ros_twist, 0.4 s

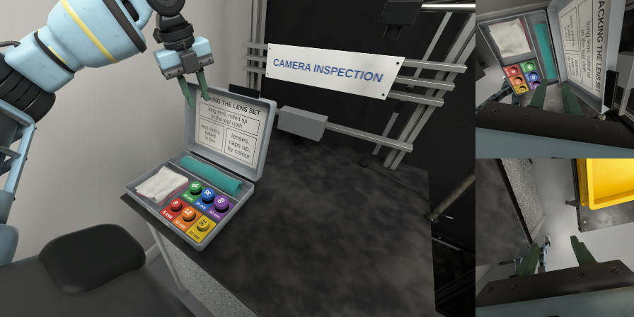R 444 -325 174, 0 0 -100, 1 -100 0, 61. L 526 412 301, 20 -5 -98, 88 -43 20, 29. Base. Head 36 38. Camera 197 51 484, 64 46 -62, 59 -81 0

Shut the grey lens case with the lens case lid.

right_twist: {linear: {x: 0.000, y: 0.000, z: 0.000}, angular: {x: 0.00, y: 0.00, z: 0.00}}
right_gripper: {position: 0.061}
left_twist: {linear: {x: 0.102, y: -0.034, z: 0.058}, angular: {x: -0.19, y: -0.05, z: 0.63}}
left_gripper: {position: 0.029}
cmd_vel: {linear: {x: 0.000, y: 0.000}, angular: {z: 0.000}}
head: {pan: 0.00, tilt: 0.00}
